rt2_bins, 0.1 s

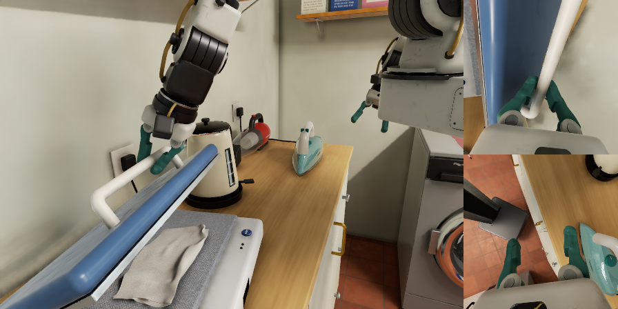R 369 -15 202, -14 54 -83, 76 60 25, 70. L 190 605 245, 22 45 -87, 49 72 49, 9. Camera -292 627 409, 90 -30 -32, -33 -94 -5

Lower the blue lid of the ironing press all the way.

0 128 128 128 128 128 128 8 124 121 119 130 126 128 231
